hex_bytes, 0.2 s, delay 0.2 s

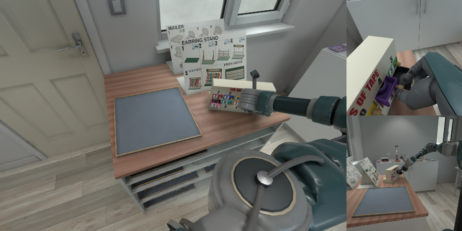R 389 501 519, 9 76 64, 99 0 -14, 0, tips 16 35 124, 16 55 126, 7 45 63, -10 42 56, -22 42 51. Base. Head -50 48. Camera 1421, 0 74 67, 100 0 0

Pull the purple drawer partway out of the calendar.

7D67FF7E9800800800FFF800800800800800800800800800800800800800800800800800800800800
